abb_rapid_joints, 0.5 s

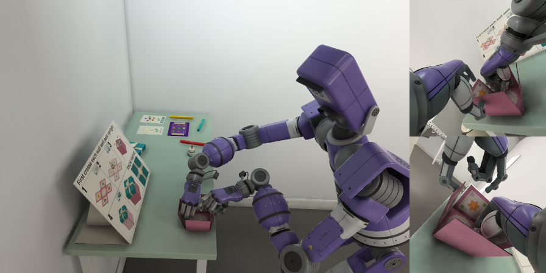R joints 85 29 -68 75 105 -45 -65, 574 9 840, 17 31 -94, 8 94 33, 0, tips 15 37 124, 16 59 125, 6 44 75, -10 40 66. L joints 56 10 -61 115 -40 -104 67, 507 29 898, 49 19 -85, -78 -34 -53, 37, tips 16 -11 112, 15 -82 113, 6 -44 74, -10 -40 66. Torso joints 406. Base. Camera 563 798 1653, -3 -87 -50, -100 1 5
T_ROB_R: MoveAbsJ [84.6,29.2,-67.6,75.5,104.6,-45.1,-64.9], vmax, fine, tool0;
T_ROB_R: g_MoveTo 0.0;
T_ROB_R: Set_thumb [15.0,36.6,124.0];
T_ROB_R: Set_index [15.8,59.1,125.4];
T_ROB_R: Set_middle [6.3,43.5,74.9];
T_ROB_R: Set_ring [-9.7,39.8,66.1];
T_ROB_L: MoveAbsJ [56.3,10.0,-60.7,114.5,-40.1,-103.7,67.4], vmax, fine, tool0;
T_ROB_L: g_MoveTo 36.7;
T_ROB_L: Set_thumb [15.6,-11.3,112.0];
T_ROB_L: Set_index [15.1,-82.3,113.2];
T_ROB_L: Set_middle [6.0,-43.6,74.0];
T_ROB_L: Set_ring [-9.8,-40.4,66.1];
Set_torso [406.1];
Set_base [0.0,0.0,0.0];

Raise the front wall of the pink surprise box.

T_ROB_R: MoveAbsJ [89.4,17.4,-64.9,48.5,115.8,-66.7,-72.4], vmax, fine, tool0;
T_ROB_R: g_MoveTo 10.0;
T_ROB_R: Set_thumb [15.9,26.0,126.1];
T_ROB_R: Set_index [15.3,59.0,125.6];
T_ROB_R: Set_middle [6.3,42.7,74.2];
T_ROB_R: Set_ring [-9.7,39.7,66.2];
T_ROB_L: MoveAbsJ [59.8,5.9,-60.6,101.1,-45.4,-102.5,74.5], vmax, fine, tool0;
T_ROB_L: g_MoveTo 36.2;
T_ROB_L: Set_thumb [14.6,-12.3,112.0];
T_ROB_L: Set_middle [6.0,-43.6,74.1];
T_ROB_L: Set_ring [-9.8,-40.4,66.2];
